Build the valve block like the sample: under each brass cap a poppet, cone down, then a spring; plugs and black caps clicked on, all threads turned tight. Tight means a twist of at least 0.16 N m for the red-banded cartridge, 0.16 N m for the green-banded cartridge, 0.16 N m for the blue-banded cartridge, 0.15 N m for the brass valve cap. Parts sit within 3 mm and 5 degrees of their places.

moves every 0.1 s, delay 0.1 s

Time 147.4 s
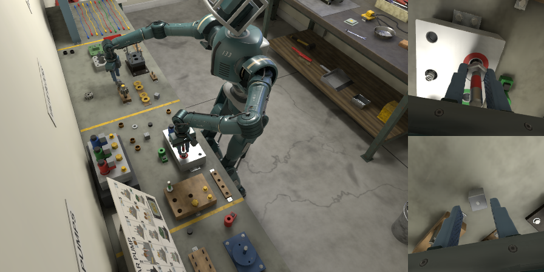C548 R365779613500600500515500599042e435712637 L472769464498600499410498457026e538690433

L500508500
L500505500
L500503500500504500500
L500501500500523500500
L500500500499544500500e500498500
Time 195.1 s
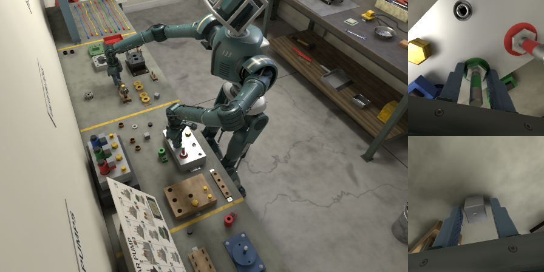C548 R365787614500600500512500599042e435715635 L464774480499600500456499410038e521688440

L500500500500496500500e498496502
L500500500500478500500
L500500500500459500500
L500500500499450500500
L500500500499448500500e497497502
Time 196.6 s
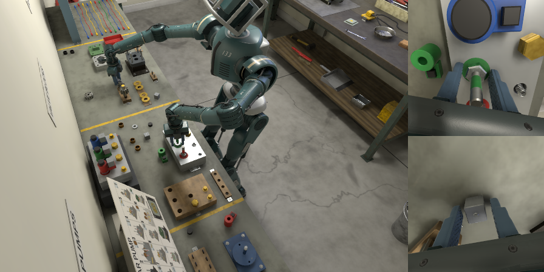C548 R365787614500600500512500599042e435715635 L464774480500600500596500526038e520687440

L500500500500449500500
L500500500500451500500e500498500
L500500500500469500500
L500500500
hold
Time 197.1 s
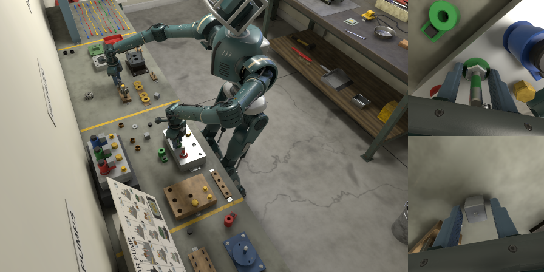C548 R365787614500600500512500599042e435715635 L464774480500600500545500590038e519685441

hold
L500500500500500500462
hold
hold
hold
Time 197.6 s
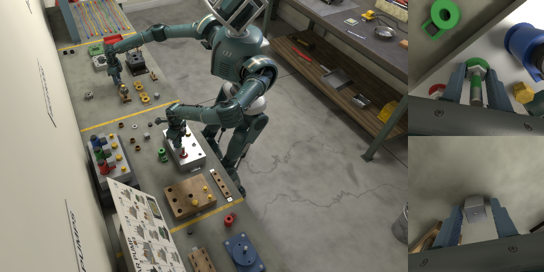C548 R365787614500600500512500599042e435715635 L464774480500600500543500590027e520685441

L500500500500504500500
L500500500500524500500
L500501500500545501500e500502500
L500501500500554501500
L500501500500556501500e499500501
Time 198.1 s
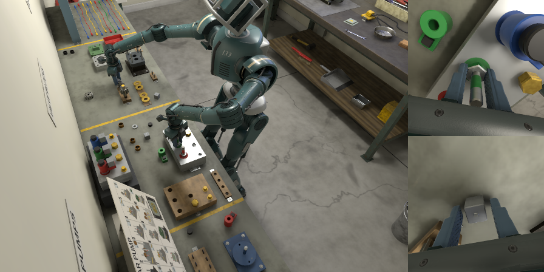C548 R365787614500600500512500599042e435715635 L464774480499600500572500570026e520686441

L500501500500557501500
L500501500500557501500
L500501500500557500500e501501499
L500501500500557500500
L500501500500556500500e500501500
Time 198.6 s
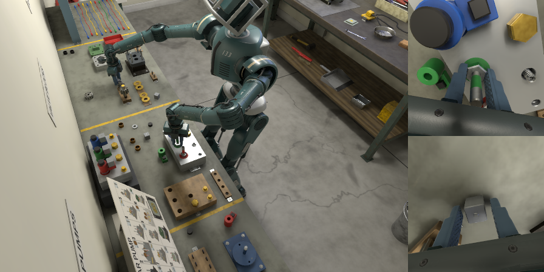C548 R365787614500600500512500599042e435715635 L464774480499600499596501471026e520686440

L500501500500556500500
L500501500500557500500e500501500
L500501500500557500500
L500501500500556500500e500500500
L500501500500553500500
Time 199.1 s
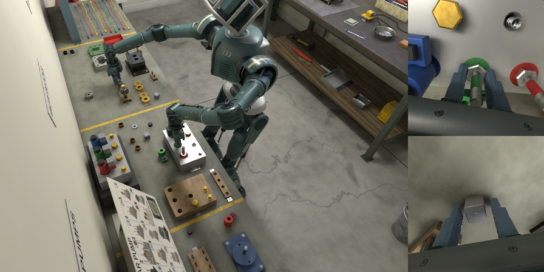C548 R365787614500600500512500599042e435715635 L464774480498600499521500402026e520687440

L500501500500534500500
hold
L500501500500505500500
hold
hold
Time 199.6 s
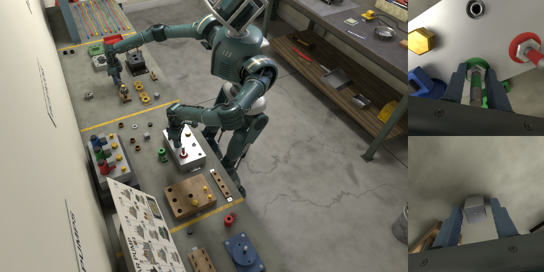C548 R365787614500600500512500599042e435715635 L464774480498600500473499404028e521687440

R500500500500500500460 L500501500500503499514
R500500500500500500460
R500500500500500500460
hold
hold
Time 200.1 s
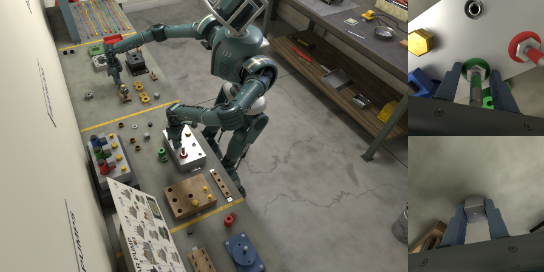C548 R365787614500600500512500599026e435715635 L464774480499600500471500404042e520687440

hold
R500498500 L500497500
R500484500 L500483500
R500467500 L500467499500496501500e508484499
R500451500 L501457494500478501500e514477498
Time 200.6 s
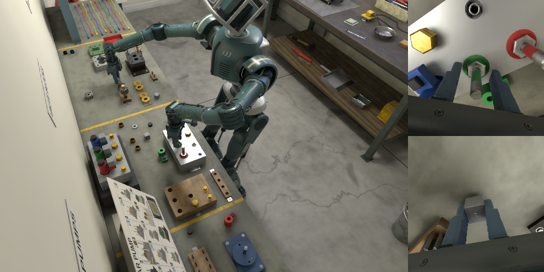C548 R365782614500600500512500599025e435714636 L464769480499600500471500404042e521686440

R501444498 L504454488500458500500e518478497
R507443491500496499500 L507461477500448499500e524483494
R515448483500493499500 L510472466501446499500e529489492
R525457471500492500500 L512483456501446500500e532495491
R533467462500492500500 L514492449500447500500e534501490
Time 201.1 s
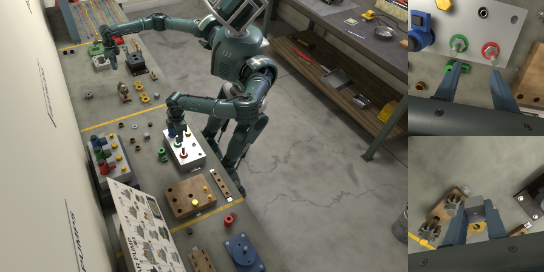C548 R369753608500600500505500600025e436703642 L468749468499600500552501414042e533676437

R537477457500493499500 L516501445500448499500e531507491
R539484455500494499500 L516507443500450499500e528516491
R540488453500494499500 L516513444500452499500
R540491452500495500500 L516517445499452499500
R540494452500495500500 L516520445499452499500
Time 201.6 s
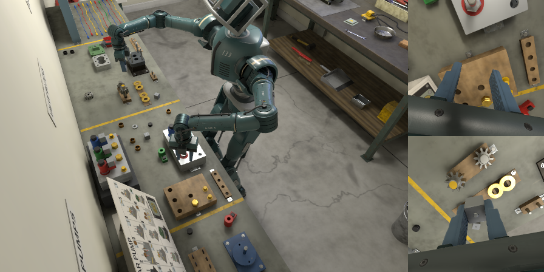C548 R391742584500600501493499600025e436699643 L477752437499600501600501494042e550681432

R541496452500495499500 L515522446499452499500e512516497
R541498452499495499500e491496476 L515524449499450500500
R541499452499496499500e491497473 L514525453499447500500e504508499
R541500453500496500500 L511524461500446499500e495510499
R541502453500495500500 L508523470500449499500e494509500
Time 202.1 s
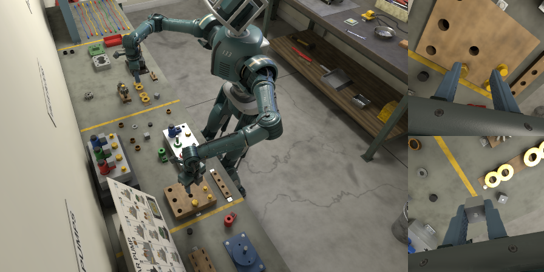C548 R413740558500600500484500599025e432699631 L485764409500600500562500579042e555689431

R540503453500495499500 L505518482499457499500
R541503453499495499500 L502511492499468500500e498508499
R541505453499495500500 L500505498499483500500e500508499
R541506453499495500500 L501501499499494500500e502502500
R540507453500495500500 L500500500
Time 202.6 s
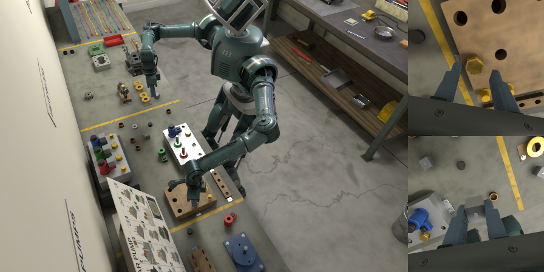C548 R436743533500600500475500597025e429700608 L487772403500600500507500600042e552693430

R540508454500495500500
R541510454499494500500
R540512454499493500500
R537516457500491500500
R533520462500490500500
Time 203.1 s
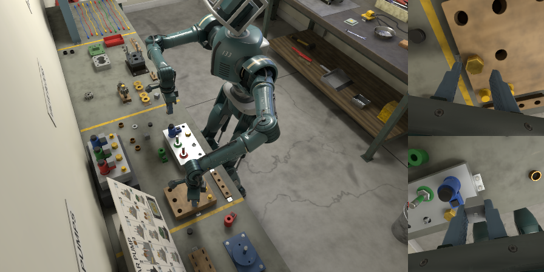C548 R458748507500600501464500593025e435701581 L487771403500600500507500600042e553693430

R520523477499493500500
R506522493
R500514501
hold
hold
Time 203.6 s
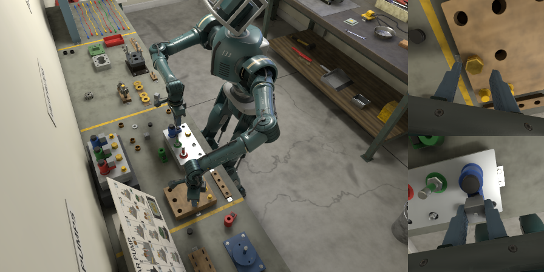C548 R465758499500600500456500590025e441706570 L486771403500600500507500600042e553693430

hold
R499502500 L499504499501501500500
R499504500500501500500 L499509498501502500500
R500506500 L500516498
R500507501 L500518499
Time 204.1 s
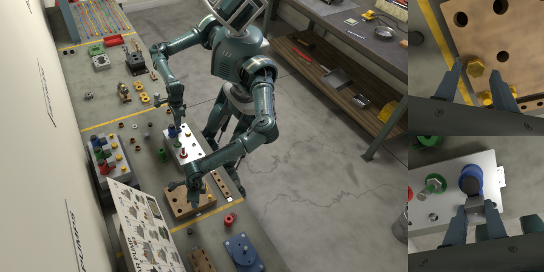C548 R465759499500600500457500590025e441707570 L486774402500600501508499600042e552694430

R500509501 L500512500
R500511500
R500510499
R500509499
R499510500
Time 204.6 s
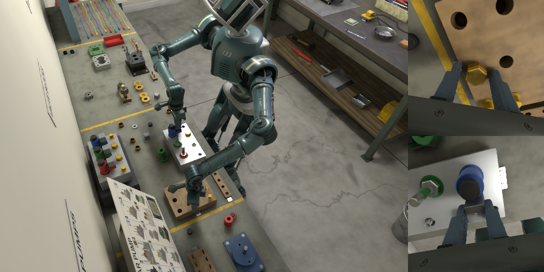C548 R465764499501600500457500590025e441709570 L486778402500600501509499600042e550696430

R499513500
R499516500
R499518500
hold
R499513500500500499500
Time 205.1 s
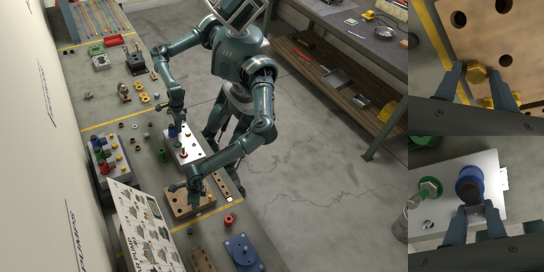C548 R466765499500600499457500590025e441710570 L487778402500600501509499600042e550696430

R499506500
R499499500
hold
hold
hold
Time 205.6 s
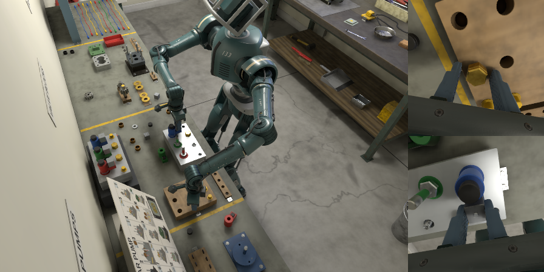C548 R465765499501600500457501590025e441710570 L486778402500600501509499600042e550696430

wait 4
L500501500
hold
hold
hold
R500500500500500501520 L500500501500500500460
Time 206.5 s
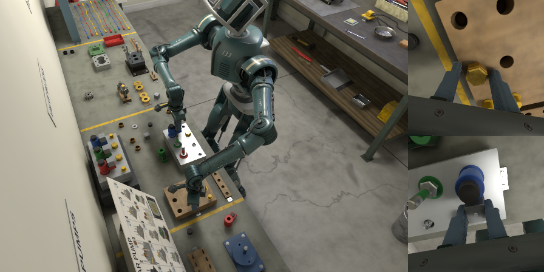C548 R465765499501600500457501590025e441710571 L486779402500600501509499600042e550696430

L500500501500500500460
R500500500500500500500 L500500500500500500464
hold
hold
hold
R500492500 L500491500
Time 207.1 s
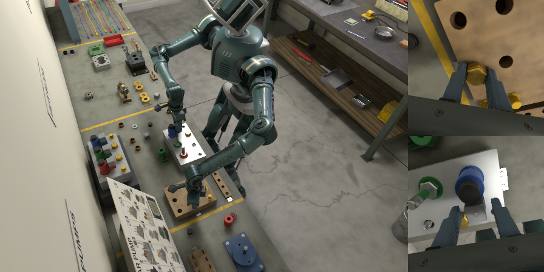C548 R465765499501600500457501590045e441710571 L486779402500600501509499600029e550696430

R500478500 L500476500
R496473512 L499468508500488500500
R487480532 L499471522500468500500
R480491548 L499477536499455499500e512489500
R477499556 L498482550500455499500e513488501
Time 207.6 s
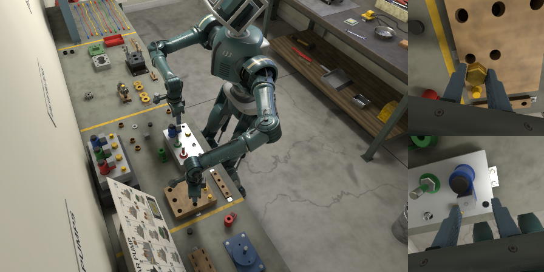C548 R463756506501600500457501590045e437705576 L486767406500600501486499599029e555692430

R477504559 L498486558500459499500
R477506559501500500500 L499489561500462499500
R477507559 L498491562500465500500
R476509559 L498493562501466500500
R476509559 L499495562501466499500e486491501
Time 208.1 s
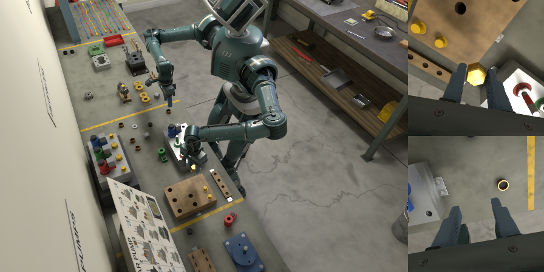C548 R450757537501600499457501590045e429706609 L485760437500600499422500563029e559688431

R476510559 L498497563500465499500
R477510558 L498500561500462500500
R479509555 L499504557500458500500
R479509553 L499506548500457500500e470494505
R478510555 L499509532500462500500e476496505
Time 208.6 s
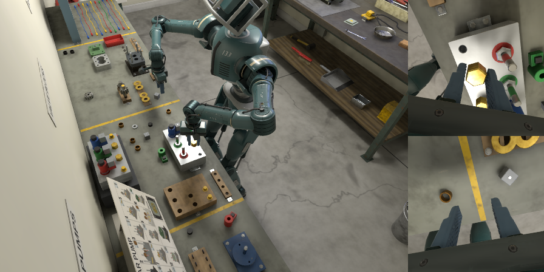C548 R438762569501600499457501590045e437706644 L485759470500600500400500498029e546684432

R479510553 L499509516500470500500
R484508543 L499505506500483500500
R489505529
R494502514
R498501504501500500500
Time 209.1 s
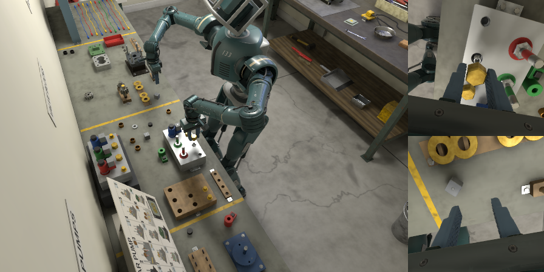C548 R428767593501600499457501590045e450704664 L484762480500600500410500456029e539684434

hold
R500500499
hold
hold
L501507499500501500500
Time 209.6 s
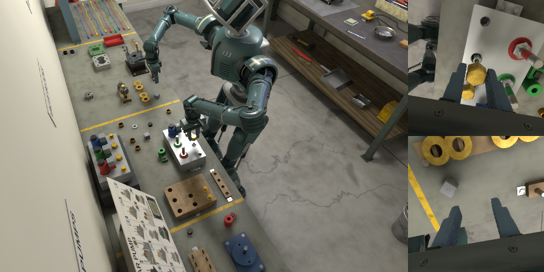C548 R428767594501600500457500590045e451704664 L484762480500600500410500456029e539684434

L501517499500502500500
L500520499
L500516500
L500511500
L500509500
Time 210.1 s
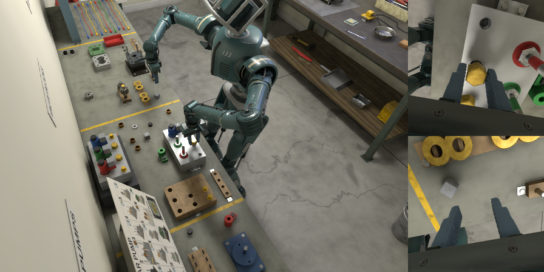C548 R427767594501600500457500590045e451704664 L484770479500600500410500457029e537687433

L500506500
L500504500500501501500
L500502500500518500500e499498500
L501502500500541500500
L501502500501554500500e499497501
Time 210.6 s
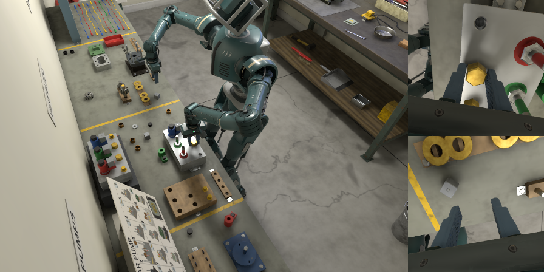C548 R428767594500600500457500590045e451703664 L484772479499600500403499475029e536688433

L501502500501558500500
L501502500500558500500
L501502500500558500500e498497501
L501502500501559500500
L501501500501559500500
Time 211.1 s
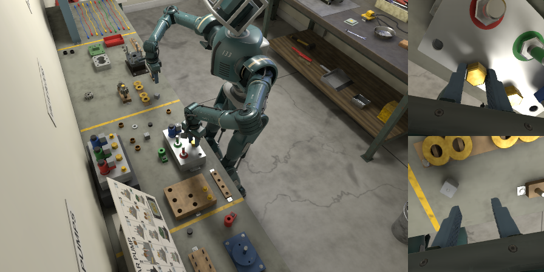C548 R428767594501600500457500590045e451704664 L484772479499600500432499574029e536687434

L501501500501558500500
L501501500500558500500
L501501500501558500500
L501501500501558499500
L502501500500558500500
